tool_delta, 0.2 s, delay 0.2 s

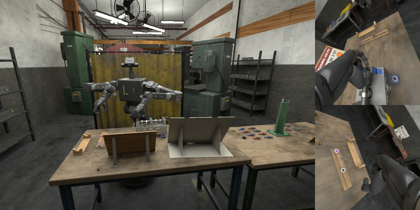R -480 387 1190, -8 99 8, -67 0 -74, 18, tips 17 24 107, 17 70 108, 6 43 74, -10 40 66, -22 39 60. L -177 448 1221, 0 100 0, 83 0 55, 7, tips 15 -32 106, 22 -62 108, 7 -44 71, -10 -41 63, -21 -40 56. Base. Camera 590, 0 26 97, 100 1 0

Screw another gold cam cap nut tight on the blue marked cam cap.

R500500500500500500501t500500500i500500500m500500499r500499499l500499499 L500500502504500487503t502501500i496498500m500500503r500502503l500500502 B500500500
